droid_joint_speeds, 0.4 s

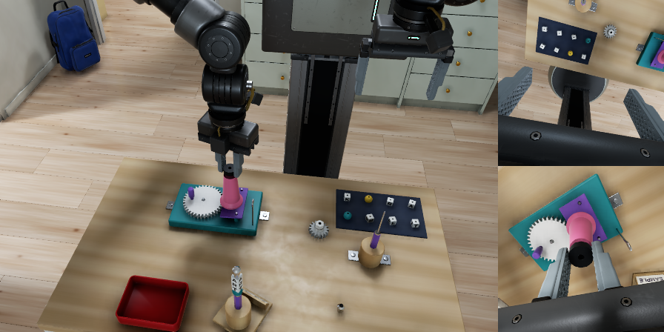R joints 115 26 -126 119 -58 8 -164, 461 -208 928, 0 0 -100, 31 95 0, 26. L joints 151 3 -137 110 -31 46 -164, 450 84 1140, 0 0 -100, 0 -100 0, 110. Torso joints 713. Base. Camera 1092 -86 1554, -71 -9 -70, -12 99 0

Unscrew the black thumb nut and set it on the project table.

[0.00, 0.00, 0.00, 0.00, 0.00, 0.00, -0.02, 0.62, 0.00, 0.00, 0.00, 0.00, 0.00, 0.00, 0.00, 0.00, 0.000, 0.000, 0.000, 0.000]
